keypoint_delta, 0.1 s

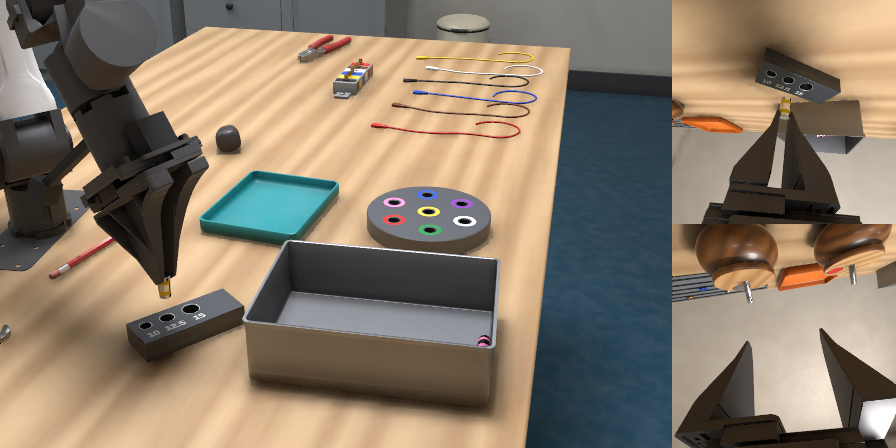R -234 307 202, 90 44 4, -4 -2 100, 75. L -159 363 628, 45 82 -35, 62 -1 78, 11. Camera 433, -1 45 89, 100 1 0

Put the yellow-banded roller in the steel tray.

L499496500498501497504501504
